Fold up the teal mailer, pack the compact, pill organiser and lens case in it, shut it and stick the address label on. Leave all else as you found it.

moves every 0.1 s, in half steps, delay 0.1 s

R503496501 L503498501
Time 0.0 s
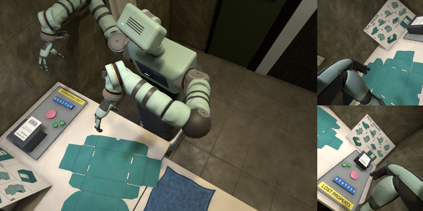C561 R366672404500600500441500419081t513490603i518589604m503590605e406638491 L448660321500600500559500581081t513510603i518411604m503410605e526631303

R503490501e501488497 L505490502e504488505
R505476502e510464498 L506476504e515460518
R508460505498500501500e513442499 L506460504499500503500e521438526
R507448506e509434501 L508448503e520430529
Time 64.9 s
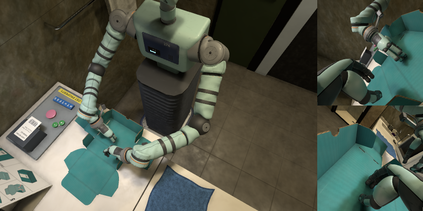C561 R432733330501600500571499429024t514521603i518557605m503558605e409699415 L443713299464593490586529458030t512482604i517440605m503439605e540688326

hold
hold
L506506483499508487500t500498500i500502500m500503500
L513514465500516472500i500501500m500501500
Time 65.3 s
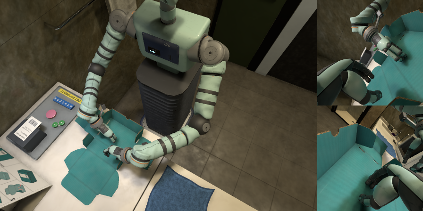C561 R432733330501600500571499429024t514521603i518557605m503558605e409699415 L443713298465593490586528457030t512482604i517440605m503439605e540688326

L514516463501518468500t501494499i500504499m500502499
L513514467500516472500t500497500i500504500m500504500
L507520480498508484500t500497500
L502526493498502494500t500498501i501503501m500504501
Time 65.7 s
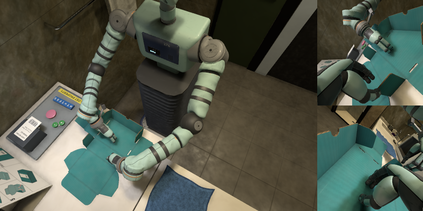C561 R432733330501600500571499429024t514521603i518557605m503558605e409699415 L447717291484598494584510446022t513478604i517444605m503443605e530677323

L500530500i501504500m500505500
L500530500t500497500i500504500
L500516500t500499500i500501500m500501500
Lt500495499i500504499m500502499
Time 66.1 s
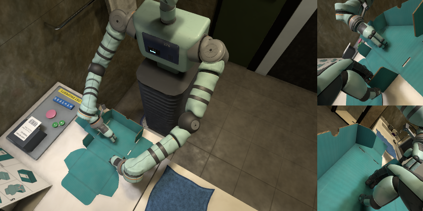C561 R432733330501600500571499429024t514521603i518557605m503558605e409699415 L447724290485599493584509446015t513475604i518448605m503448605e527677324

Lt499500500i500501500m500501500
Lt500496499i500503499m500502499
L498500501t500500501i500500501m500501500
Lt500497500i500504500m500504500
Lt500497501
L500498500t500495500i500505500m500504500
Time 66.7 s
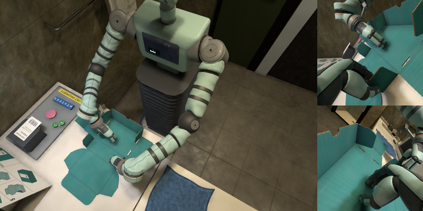C561 R432733330501600500571499429024t514521603i518557605m503558605e409699415 L447724291485599493584509446010t513473604i518450605m503450605e527678324

Lt500495500i500504500m500504500
Lt500494500i500505500m500504500
Lt500497500
Lt500495498i499503498m500500499
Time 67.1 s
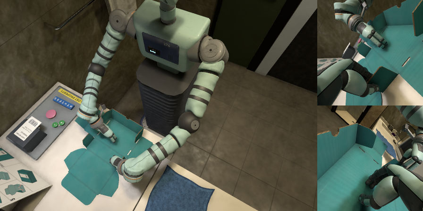C561 R432733330501600500571499429024t514521603i518557605m503558605e409699415 L447724291485599493584509446001t513468605i518455606m503455605e527678324

Lt501490496i499505497m500501499
Lt501487494i499507496m500502498
Lt501489495
Lt501489496i499509497m501504498
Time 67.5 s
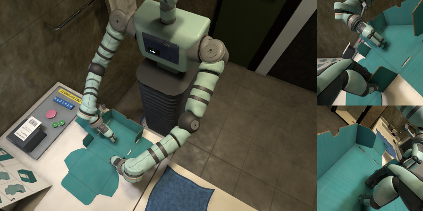C561 R432733330501600500571499429024t514521603i518557605m503558605e409699415 L447724291485599493584509446000t513467604i518455605m503455605e527678324

hold
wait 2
L501496502
L505490507494502502500
L510484515489502504500
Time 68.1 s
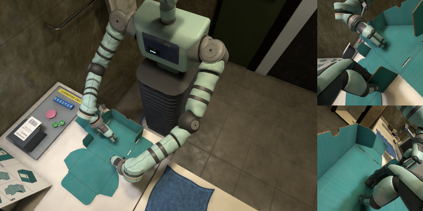C561 R432733330501600500571499429024t514521603i518557605m503558605e409699415 L447724291485599493584509446000t513467604i517456605m504455604e528678324

L514480525484500502500
L515478533478498500500
L512482543474492495500
L510488548473484491500
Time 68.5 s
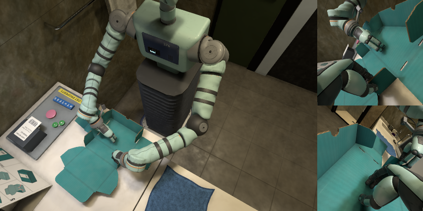C561 R432733329501600500571499430024t514521603i518557605m503558605e409699415 L450720295484597480584503446000t512467604i517456605m504455604e538683323

L507492540478482493500
L505498530486482497500
L504500526489482498500
L503502525489482498500t504488496
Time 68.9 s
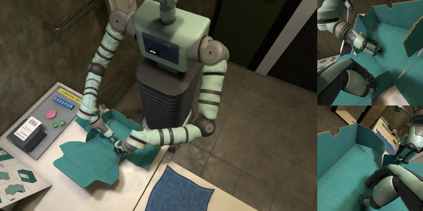C561 R432733330501600500571499430024t514521603i518557605m503558605e409699415 L452719303492592462590491457000t511467604i517456605m504455604e545685323

L503504525489480500500
L502506523490480502500
L501506521491480504500
L501506521491478505500
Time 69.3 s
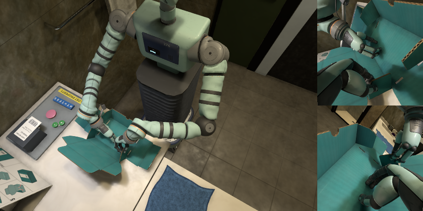C561 R432733330501600500571499430024t514521603i518557605m503558605e409699415 L452719307497588453595488472000t511467604i517456605m504455604e546688325

L501508519492480507500
L500508517495482508500t505487495i500507497m499503499
L501508515497482510500
L501508513497484508500
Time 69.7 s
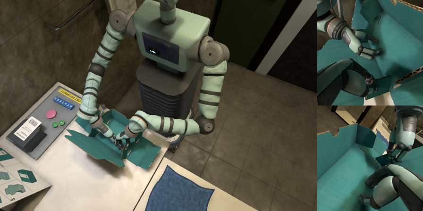C561 R432733330501600500571499430024t514521603i518557605m503558605e409699415 L453721311500585448599493487000t511467604i517457605m504455604e547694330

L499506509498490505500
hold
hold
hold
